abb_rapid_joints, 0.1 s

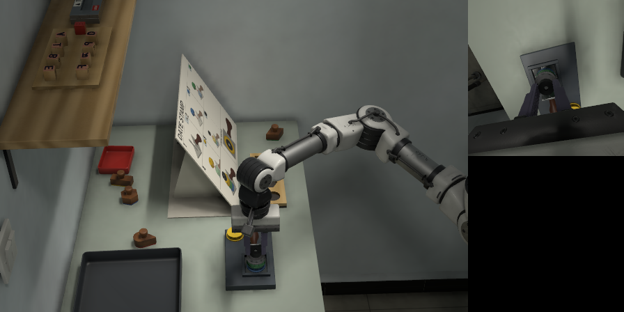R joints 53 103 -85 95 104 -93 132, 764 -35 80, 0 1 -100, 100 3 0, 26. Torso joints 505. Base. Camera 758 1282 1351, 3 -80 -60, -100 -2 -3
MoveAbsJ [53.1,103.5,-85.2,95.2,104.4,-92.8,131.6], vmax, fine, tool0;
g_MoveTo 26.0;
Set_torso [505.3];
Set_base [0.0,0.0,0.0];

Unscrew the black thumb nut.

MoveAbsJ [52.9,101.6,-83.4,95.1,102.5,-94.7,103.3], vmax, fine, tool0;
g_MoveTo 15.8;
Set_base [0.1,0.0,0.0];
